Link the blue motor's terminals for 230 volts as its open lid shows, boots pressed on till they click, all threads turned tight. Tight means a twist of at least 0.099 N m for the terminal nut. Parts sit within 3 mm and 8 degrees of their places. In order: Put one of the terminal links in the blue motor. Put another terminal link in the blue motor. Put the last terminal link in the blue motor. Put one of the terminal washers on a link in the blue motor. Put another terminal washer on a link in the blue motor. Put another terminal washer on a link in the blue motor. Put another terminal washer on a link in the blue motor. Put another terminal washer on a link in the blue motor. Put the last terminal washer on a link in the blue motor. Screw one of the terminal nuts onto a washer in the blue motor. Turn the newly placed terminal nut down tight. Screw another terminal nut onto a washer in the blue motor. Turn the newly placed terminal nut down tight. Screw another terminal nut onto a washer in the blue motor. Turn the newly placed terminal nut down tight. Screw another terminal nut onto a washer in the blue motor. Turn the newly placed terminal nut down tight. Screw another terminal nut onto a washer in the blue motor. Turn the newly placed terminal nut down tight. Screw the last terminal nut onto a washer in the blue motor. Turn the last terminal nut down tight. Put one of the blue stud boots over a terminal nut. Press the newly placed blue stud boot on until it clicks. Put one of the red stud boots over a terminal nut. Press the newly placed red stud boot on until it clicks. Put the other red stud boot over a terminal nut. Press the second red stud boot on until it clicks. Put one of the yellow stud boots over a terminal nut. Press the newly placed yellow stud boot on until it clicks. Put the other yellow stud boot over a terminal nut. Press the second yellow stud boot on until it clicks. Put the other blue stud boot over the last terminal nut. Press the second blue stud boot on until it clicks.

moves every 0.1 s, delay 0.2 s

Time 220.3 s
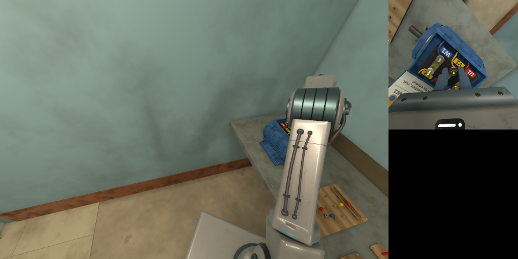C546 R624633385501600500413501549022e569552320

R500500500500462500500
R500500500500444500500
R500500500500438501500
R500499500500437501500
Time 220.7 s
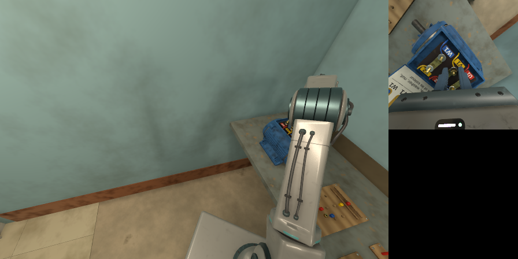C546 R624633385501600500402501517022e572550319

R500499500500437500500
R500500500500437500500
R500500500500437500500
R500500500500437500500
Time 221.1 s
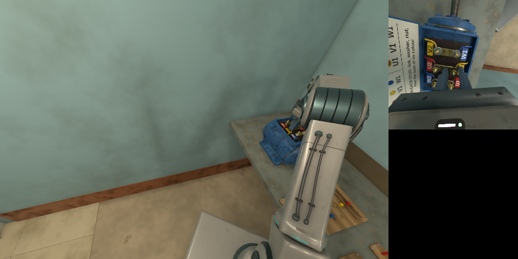C546 R624632385501600500425501434022e577549315

R500500500499437500500
R499500500499436500500
R500500500500436501500
R500499500500437501500
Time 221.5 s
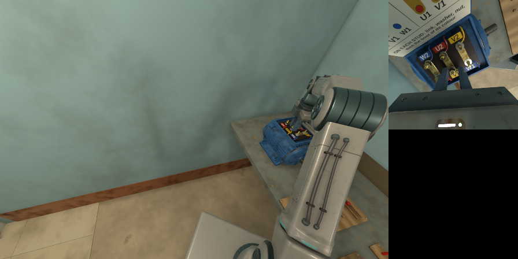C546 R624633385501600500516500401022e582548312

R500499500500437500500
R500500500500437500500
R500500500500437500500
R500500500499437500500
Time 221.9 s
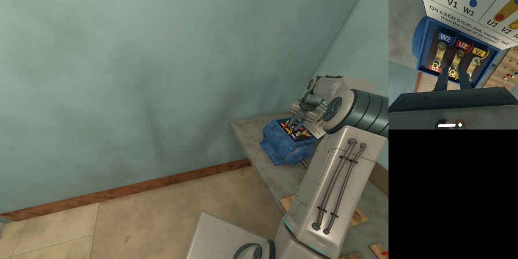C546 R624632385501600501581500442022e587548309

R500500500499437500500
R500501500500437500500e517504492
R500500500500437500500
R500500500500437500500
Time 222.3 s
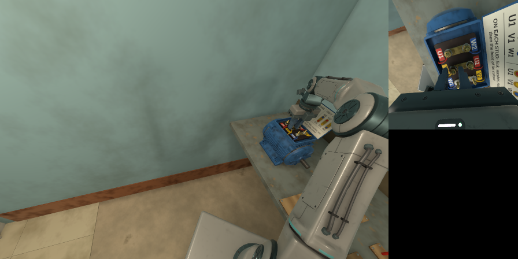C546 R624632385501600500596499527022e593550307

R499500500500437500500
R500500500500437500500
R500500500500437500500
R500500500500437500500
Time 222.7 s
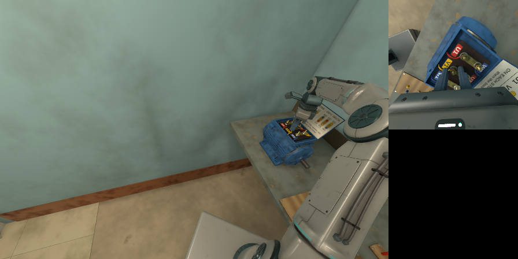C546 R624633385501600500529500596022e599552304

R500500500500436500500
R500500499500436500500
R500500500500437500500
R500500500500451500478
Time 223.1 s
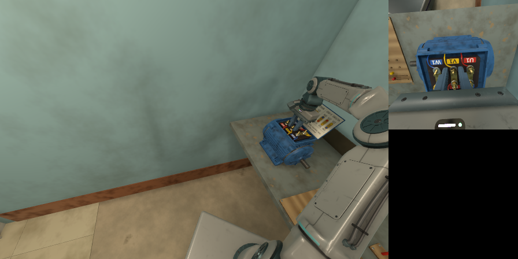C546 R624633385501600500452500588022e604555302

R500500500500474500500
hold
hold
R500500500500514500500
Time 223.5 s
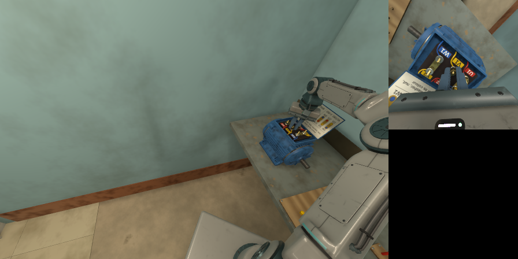C546 R624633385501600500413501548013e607556300

R500500500500538500500
R500500500500556500500e491494504
R500500500500562500500
R500500500500563500500
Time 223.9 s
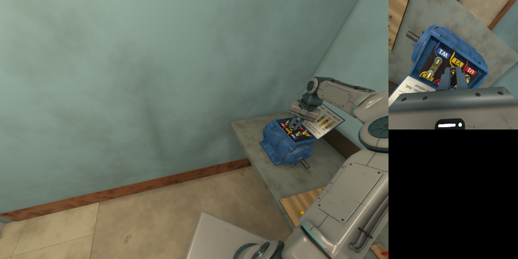C546 R624633385501600500434500575012e604555302

R500500499500563500500
R500500499500563500500
R500500499500563500500
R500500499500564500500
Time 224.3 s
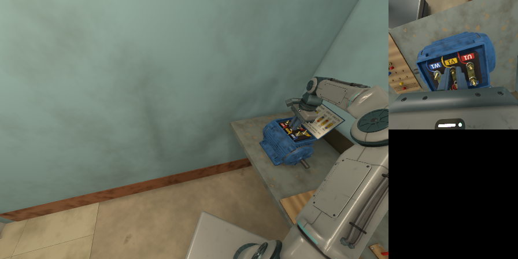C546 R624633385501600500517499599012e599552304

R500500499500564500500
R500500499500563500500
R500500499499563500500
R500500498499563500500
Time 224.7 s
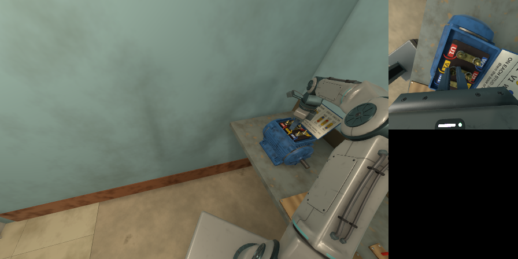C546 R624633385501600501592499538012e593550306

R500500498500563500500
R500500498500563500500
R500501498500563500500e490500506
R500501498500563500500
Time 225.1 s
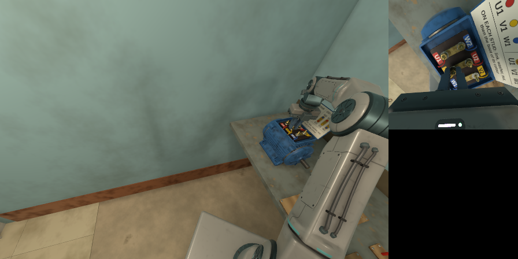C546 R624633385501600501592500462012e587549309

R500501498500564500500
R500501498500564501500
R500501499500563501500
R500501499499563500500
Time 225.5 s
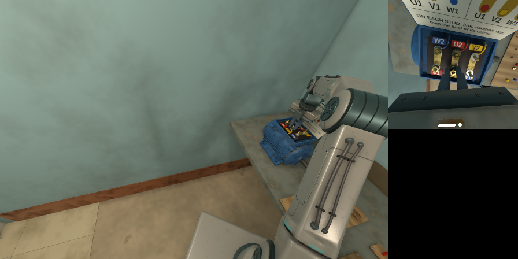C546 R624633385501600501527500404012e582548312

R500501499499563500500
R500501499500563500500
R500501499500563500500
R500501499500563500500
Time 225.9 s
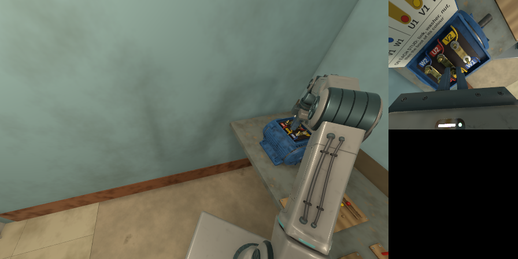C546 R624633385500600500442500418012e577549315

R500501499500563499500
R500501499500564499500
R500501499500564500500
R501501499500550500500
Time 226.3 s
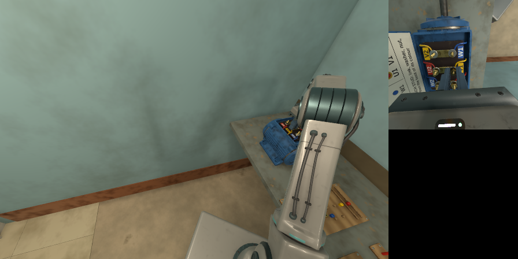C546 R624633385501600501400501494012e571550319

R501501499499526500500
hold
hold
hold
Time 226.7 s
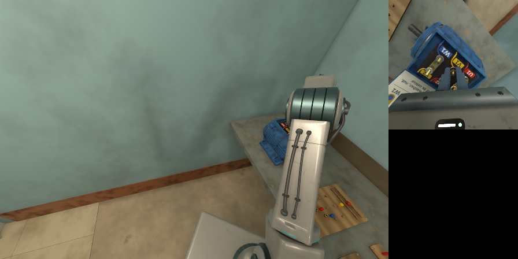C546 R624633385500600500413500549012e569552321

R501501499500499500510
hold
hold
hold
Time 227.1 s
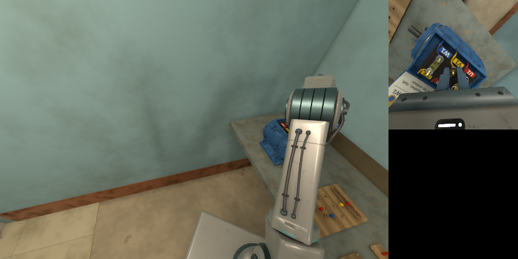C546 R624633385500600500413500549022e569552321

R500499501500486500500
R500499500500463500500
R500500500500445500500
R499500500500438500500
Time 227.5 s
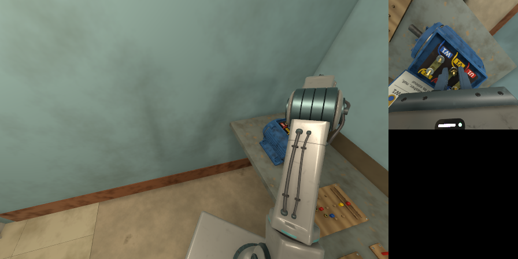C546 R624633385500600500407500537022e570551320

R500500500500436500500
R500500500500436500500e516495490
R500500500500437500500
R500500500500437500500
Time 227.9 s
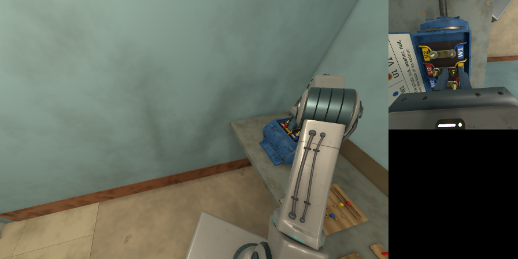C546 R624633385501600500412501452022e576549316

R500500500499437500500
R500500500499437500500
R500500500500437501500
R500499500500437501500
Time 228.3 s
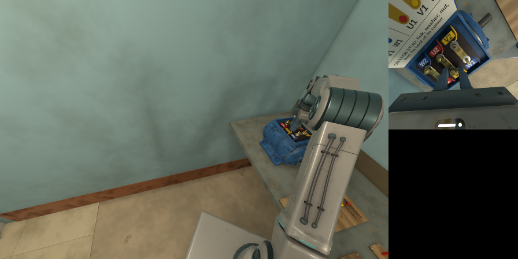C546 R624633385501600500493500400022e581549313

R500499499500437500500
R499500500500437500500
R500500500500437500500
R500500500500437500500
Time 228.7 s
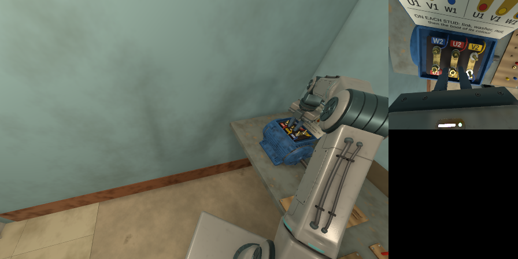C546 R624633385501600500566500425022e586549310

R500500500500437500500
R499500500499436500500
R500500500500436500500
R500500500500437500500
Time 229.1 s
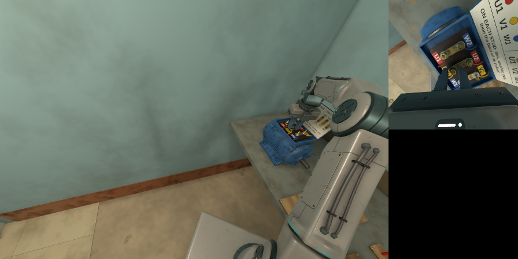C546 R624633385501600500600499504022e592550307

R500500499500437500500
R500500500500437500500
R500500500500437500500e517507493
R500500500500437500500
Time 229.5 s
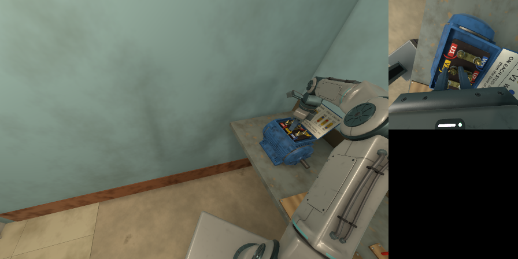C546 R624633385501600500559499581022e597551305

R500500500500437500500
R500500500500437500500
R500500500500437500500
R500500500500437500500
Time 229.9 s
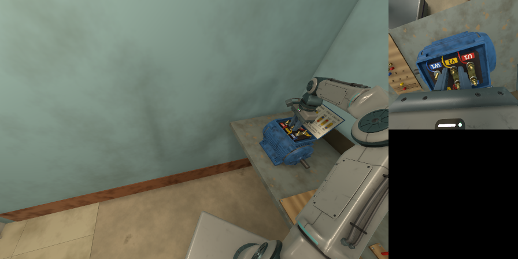C546 R624633385501600500473500596022e603554302

R500500500500450500478
R500500500500474500500
hold
hold
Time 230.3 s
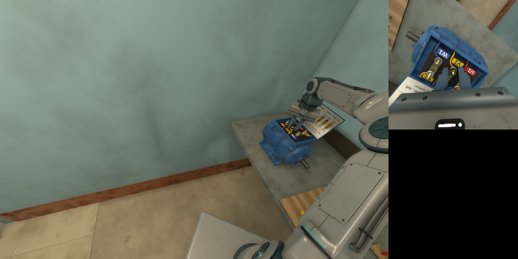C546 R624633385501600500413501549013e607557301

R500500500500514500500
R500500500500537500500
R500500500500555500500
R500500500500562500500
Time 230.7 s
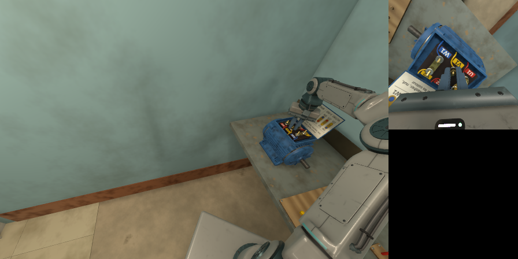C546 R624633385501600500420500560012e605556301

R500500500500563500500
R501500500500564500500
R501500499500564500500e489494505
R501500499500563500500
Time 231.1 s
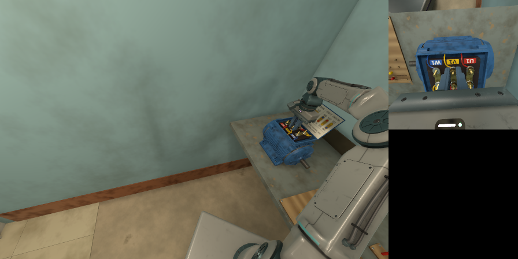C546 R624633385500600500494500600012e600553304

R501500499499563500500
R500500499499563500500
R500500499499563500500
R500500498500563500500
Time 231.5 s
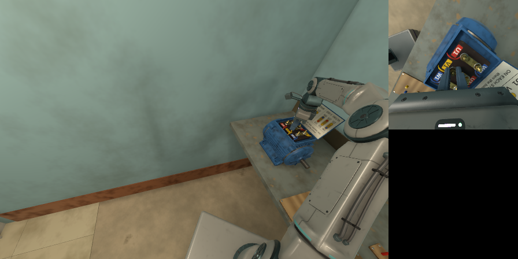C546 R624633385500600501575500567012e595551306

R500500498499563499500
R500500498499564500500
R500501498499564500500
R500501498500563500500
